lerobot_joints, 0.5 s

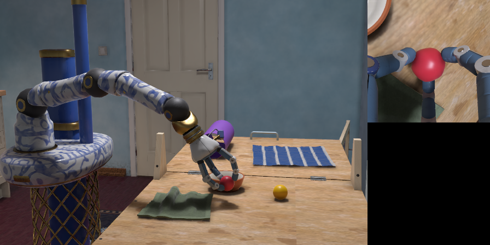R joints -71 69 -9 39 29 40 27, 305 746 65, 3 58 -81, 89 36 29, 37, tips 0 -26 146, 23 13 146, -24 14 146. Torso joints 526. Camera 1616 922 484, -96 -22 -18, -22 98 -2
{"j1.pos": -71.4, "j2.pos": 68.8, "j3.pos": -9.2, "j4.pos": 39.3, "j5.pos": 28.6, "j6.pos": 40.5, "j7.pos": 26.7, "grip.pos": 26, "thumb_x.pos": 0.0, "thumb_y.pos": -26.5, "thumb_z.pos": 146.0, "index_x.pos": 22.7, "index_y.pos": 12.7, "index_z.pos": 146.3, "middle_x.pos": -24.1, "middle_y.pos": 13.6, "middle_z.pos": 146.3, "t1.pos": 526.1}

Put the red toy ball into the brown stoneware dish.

{"j1.pos": -83.5, "j2.pos": 61.9, "j3.pos": -17.0, "j4.pos": 45.1, "j5.pos": 23.2, "j6.pos": 47.4, "j7.pos": 44.9, "grip.pos": 16, "thumb_x.pos": 0.0, "thumb_y.pos": -19.6, "thumb_z.pos": 143.7, "index_x.pos": 11.5, "index_y.pos": 6.5, "index_z.pos": 141.7, "middle_x.pos": -13.9, "middle_y.pos": 7.6, "middle_z.pos": 142.3, "t1.pos": 526.0}
